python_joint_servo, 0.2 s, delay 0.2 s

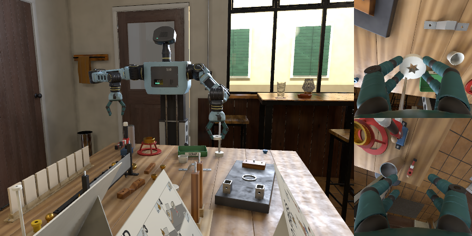R joints 79 66 -82 123 -95 91 -57, 400 -239 234, 0 0 -100, 41 -91 0, 59, tips 19 -38 131, 19 37 131, -19 38 131, -19 -38 131. L joints 45 39 -25 66 -135 100 -75, 549 408 155, 0 1 -100, 23 -97 -1, 37, tips 19 26 131, 19 -27 131, -19 -27 131, -19 27 131. Torso joints 790. Base. Camera 1966 551 514, -95 -24 -18, -24 97 -1
right.servo_j([1.376, 1.150, -1.434, 2.146, -1.661, 1.582, -0.998])
right.gripper.move(0.059)
right.move_thumb(0.019, -0.038, 0.131)
right.move_index(0.019, 0.037, 0.131)
right.move_middle(-0.019, 0.038, 0.131)
right.move_ring(-0.019, -0.038, 0.131)
left.servo_j([0.777, 0.683, -0.430, 1.146, -2.353, 1.753, -1.301])
left.gripper.move(0.037)
left.move_thumb(0.019, 0.026, 0.131)
left.move_index(0.019, -0.027, 0.131)
left.move_middle(-0.019, -0.027, 0.131)
left.move_ring(-0.019, 0.027, 0.131)
torso.move(0.790)
base.move(0.000, 0.000, 0.000)

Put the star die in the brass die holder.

right.servo_j([1.377, 1.151, -1.433, 2.147, -1.660, 1.582, -0.998])
right.move_index(0.019, 0.038, 0.131)
left.servo_j([0.813, 0.547, -0.621, 1.341, -2.317, 1.805, -1.132])
left.gripper.move(0.023)
left.move_thumb(0.019, 0.017, 0.128)
left.move_index(0.019, -0.011, 0.127)
left.move_middle(-0.019, -0.012, 0.127)
left.move_ring(-0.019, 0.011, 0.126)
